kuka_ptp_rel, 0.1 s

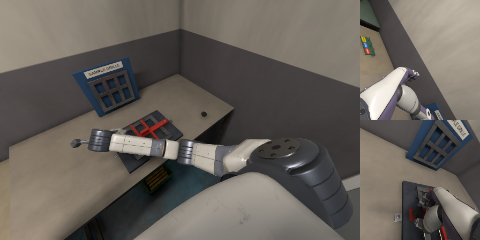R joints 39 4 -52 86 -4 -98 74, 583 -17 62, 1 1 -100, 89 -46 0, 14, tips 9 26 124, 18 66 125, 7 45 63, -10 43 56, -22 42 50. L joints 44 26 -22 135 2 -97 130, 573 183 462, 85 -51 -10, -48 -85 20, 96, tips 15 12 123, 21 -106 124, 4 -106 125, -13 -107 122, -28 -104 102. Torso joints 785. Base. Head -37 48. Camera 114 -46 645, 54 -40 -74, -60 -80 0

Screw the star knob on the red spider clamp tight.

R: PTP_REL {A1 0.09, A2 -0.87, A3 0.31, A4 -0.96, A5 -0.87, A6 -1.05, A7 1.49}
R: GRIP(0.0)
